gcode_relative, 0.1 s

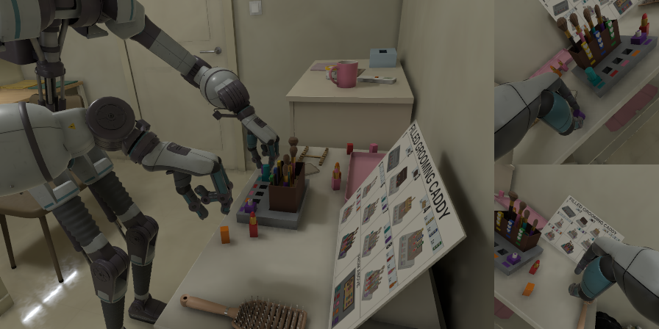R 591 -275 154, 22 4 -97, 96 17 22, 13, tips 22 35 154, 23 82 155, 9 54 93. L 567 177 31, 0 0 -100, -97 24 0, 4, tips 21 -41 153, 24 -77 154, 9 -54 86. Base. Camera 864 -794 528, -31 84 -44, 95 31 -7

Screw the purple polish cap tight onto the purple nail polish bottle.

T1 G91 G1 X0.0 Y0.0 Z0.0 A0.0 B0.0 C0.0 S13.7
T2 G91 G1 X0.0 Y0.0 Z1.0 A0.0 B0.0 C0.0 S0.0
T2 M100 (middle) 0.0 0.0 -1.4
